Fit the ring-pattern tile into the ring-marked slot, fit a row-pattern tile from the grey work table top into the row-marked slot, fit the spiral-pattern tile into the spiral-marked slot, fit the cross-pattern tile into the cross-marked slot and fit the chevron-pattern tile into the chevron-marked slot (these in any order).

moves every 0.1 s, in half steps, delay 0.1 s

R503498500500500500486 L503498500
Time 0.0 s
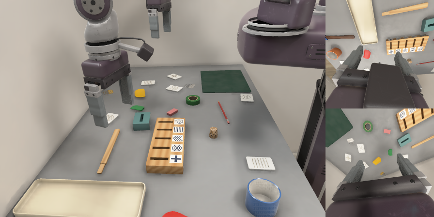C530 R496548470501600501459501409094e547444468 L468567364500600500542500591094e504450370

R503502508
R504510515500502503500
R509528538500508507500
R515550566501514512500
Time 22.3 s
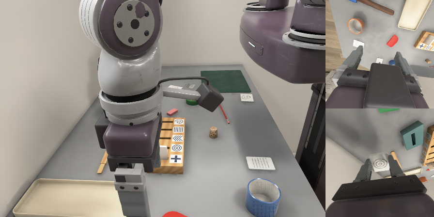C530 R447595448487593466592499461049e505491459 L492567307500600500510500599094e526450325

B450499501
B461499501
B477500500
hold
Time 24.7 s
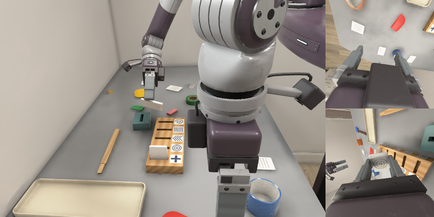C530 R485587409494558419483580558049e528497452 L516567305500600500510500599094e548450323

R520490450477454593500
R518504451477460593500
R518530454479466591500
R517550459481472587500
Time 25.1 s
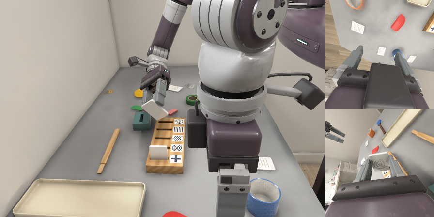C530 R488585399493542409427559533049e529504449 L516567305500600500510500599094e548450323

R514556469483482573500 L501498502
R513546478488488557500
R509528486494494535500
R505514494496498518500
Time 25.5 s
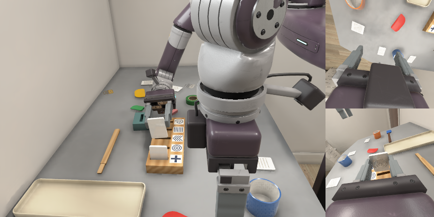C530 R490595391491525404401511512049e532524446 L516567305500600500510500599094e548450323

hold
hold
hold
hold
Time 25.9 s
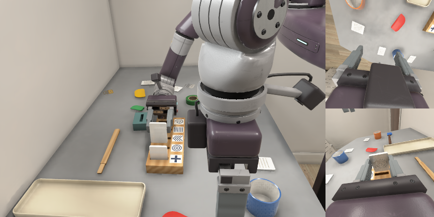C530 R491598389490521403401499510049e533528446 L516567305500600500510500599094e548450323

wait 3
R503500500
R503506500
R506508501501500502500
R506510501
R506510501
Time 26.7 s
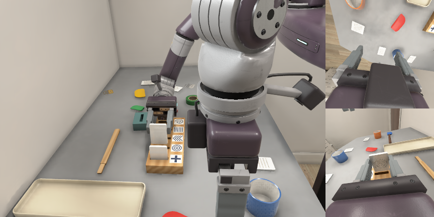C530 R491600389490522403401499510049e533529445 L516567305500600500510500599094e548450323

R504510499
R504508499
R506510501
R504510502500500500500
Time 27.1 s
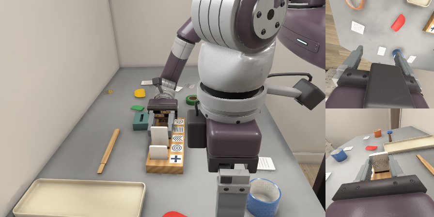C530 R492602389490522403401499510049e534531445 L516567305500600500510500599094e548450323

R501508502
R501508502
R501510502
R503510500
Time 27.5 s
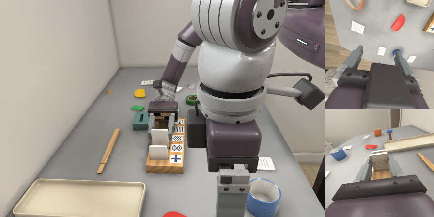C530 R492604389490522403400499510049e535534445 L516567305500600500510500599094e548450323

R503508500
hold
hold
hold
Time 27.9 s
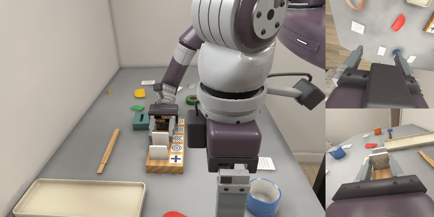C530 R492607389490522403400499510049e536537445 L516567305500600500510500599094e548450323

R501498502500500500509
hold
R501498502503500500500
R502498503507500500509
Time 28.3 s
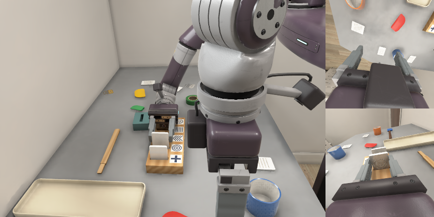C530 R492607389490522403400499510049e536537445 L516567305500600500510500599094e548450323

R502496503513500498500
R503496500518500497500
R503498500519500498509
R501498502520498500500
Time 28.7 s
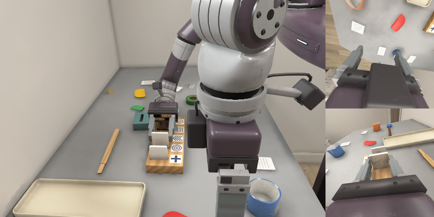C530 R492607389490531405401500510050e534530444 L516567305500600500510500600094e548450323

R502498503516498498500
R502496503512500499500
hold
hold
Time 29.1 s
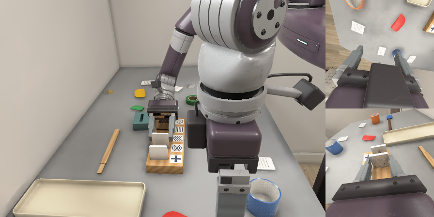C530 R492607389491541409400499510050e532523443 L516567305500600500510500599094e548450323

hold
R501498502500500500490
hold
R501500502
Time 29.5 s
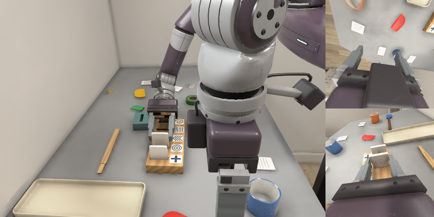C530 R492607389491542410400499510050e532523443 L516567305500600500510500599094e548450323

R503504500
R504508502
R502508503
R501508502
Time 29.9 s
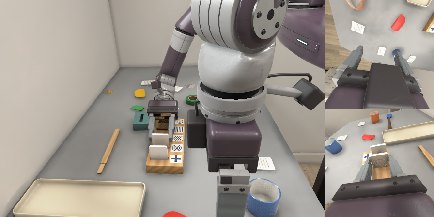C530 R492608389491542410400499510049e532524443 L516567305500600500510500599094e548450323

R501510502
R501510502
R501498502
hold
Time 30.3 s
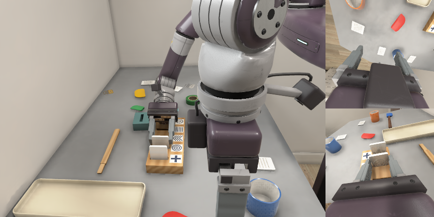C530 R492609389491541409400500510049e533527443 L516567305500600500510500599094e548450323

hold
hold
hold
hold
R503498500500500500513
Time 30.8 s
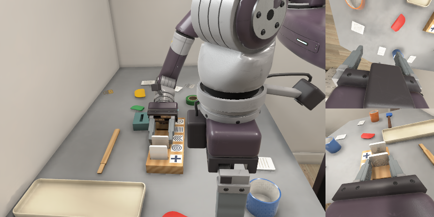C530 R492609389491542410400499510049e533526443 L516567305500600500510500599094e548450323

R501498502
hold
hold
hold
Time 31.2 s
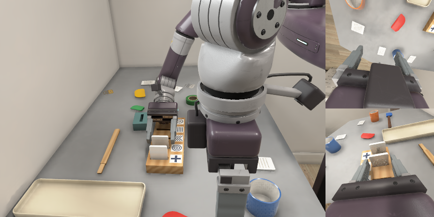C530 R492609389491542410400499510062e533526443 L516567305500600500510500599094e548450323

R502492503
R504486505500500500518
R504466512
R503444520
R498430537499516488500
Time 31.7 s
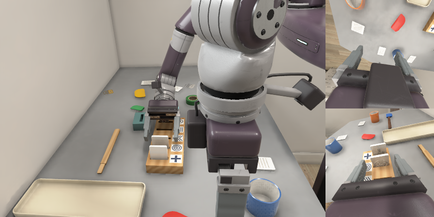C530 R492606390491542410401499510080e532522443 L516567305500600500510500599094e548450323

R493426553497540470500
R488438570492562453500
R486454581486578442500
R487470588481584439500
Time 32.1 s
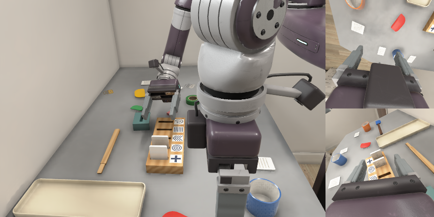C530 R490592400475543413408518535080e532504449 L516567305500600500510500599094e548450323

R489478594478586439500
R493484596472586441500
R497488598469586443500
R499490598466586445500
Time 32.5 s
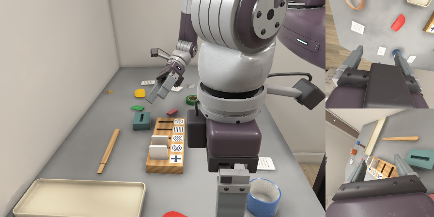C530 R488587419446549431461558572080e535492457 L516567305500600500510500599094e548450323

R502494599463588448500
R505496599459588453500
R509500601459590456500
R513502600456590458500
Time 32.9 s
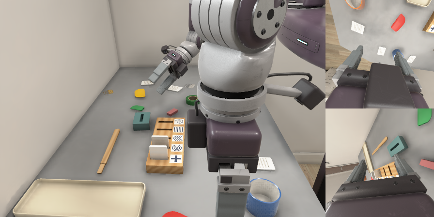C530 R488586439431557457529578556080e539485462 L516567305500600500510500599094e548450323

R518504599454590462500
R522506599453592465500
R525506596453592468500
R527506595454594472500
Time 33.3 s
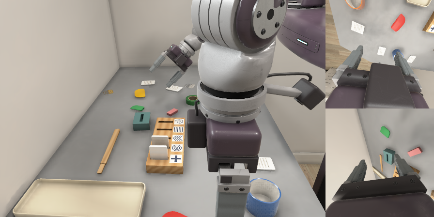C530 R492587460428568482569572496080e541479467 L516567305500600500510500599094e548450323

R530510593455596474500
R532512589455596477500
R534514585455598481500
R536518583457598483500
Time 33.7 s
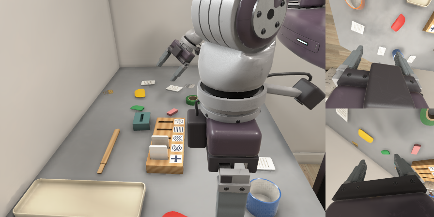C530 R498589479438578504554546430080e543475472 L516567305500600500510500599094e548450323

R536522581458598484500
R537536575460598487500
R536552568464594489500
R532560556471582492500
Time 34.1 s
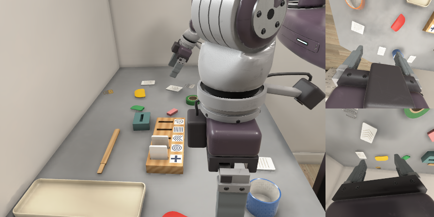C530 R505595495455588516496516401080e544476478 L516567305500600500510500599094e548450323

R525558543478566494500
R516542528486542495500
R512524516493522498500
R506508505497510500500
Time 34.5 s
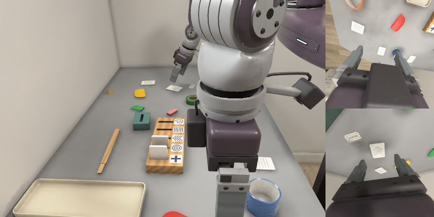C530 R510606504468593519451501413080e544486484 L516567305500600500510500599094e548450323

R504502502
hold
hold
hold
R494514502501500502482
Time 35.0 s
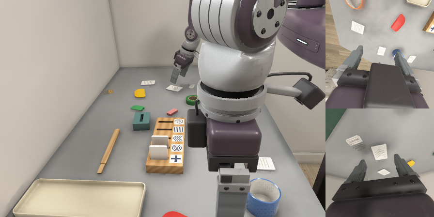C530 R511608505469593519447500415080e544487484 L516567305500600500510500599094e548450323

R489532506
R491550504
R492556503
R498544501
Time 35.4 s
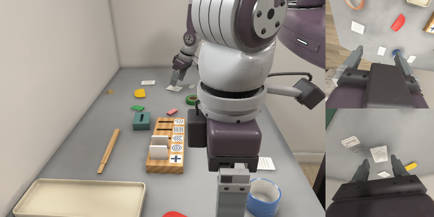C530 R509614506469593520447500415062e542493485 L516567305500600500510500599094e548450323

R503524500
hold
R502500499500500500460
R502498499500500500460
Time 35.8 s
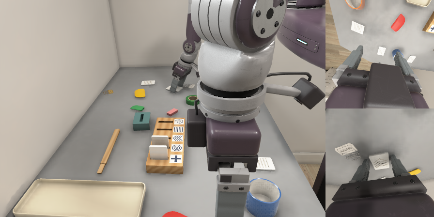C530 R508621506469593520447500415062e542500485 L516567305500600500510500599094e548450323

R502500499500500500460
R500498500500500500490
R500498500500500500490
R501490502500500500490
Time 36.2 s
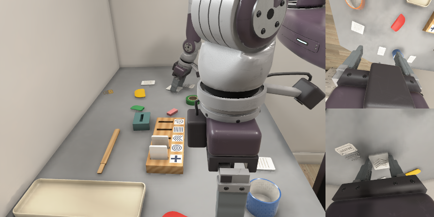C530 R508621506469593520447500415049e542500485 L516567305500600500510500599094e548450323

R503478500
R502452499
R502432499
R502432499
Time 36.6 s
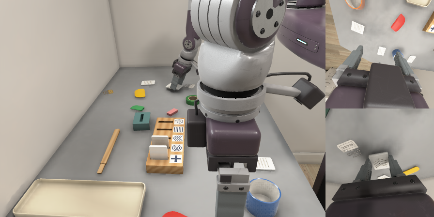C530 R508618506469593520447500415049e542495485 L516567305500600500510500599094e548450323

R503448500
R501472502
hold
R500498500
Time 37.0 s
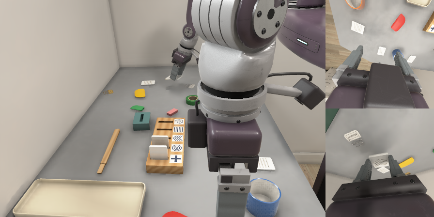C530 R508605506469593520447500415049e544485484 L516567305500600500510500600094e548450323

hold
R502496499501498502500
R499488496504492502500
R494476489507482502500
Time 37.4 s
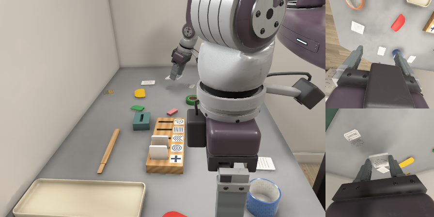C530 R508605506469593520447500415049e544485484 L516567305500600500510500599094e548450323

R486450475515458504500
R479432459525434506500e501444474 Le501500502
R470438445533416507500
R466456435539408508500
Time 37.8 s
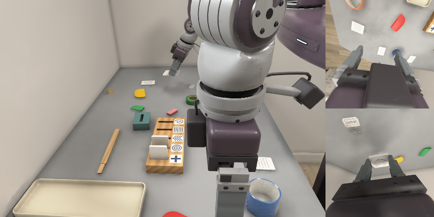C530 R505596501461590520474509404049e544477480 L516567305500600500510500599094e548450323

R465472431541404511500
R467482427542404513500
R469486423545406516500
R471486422545408519500
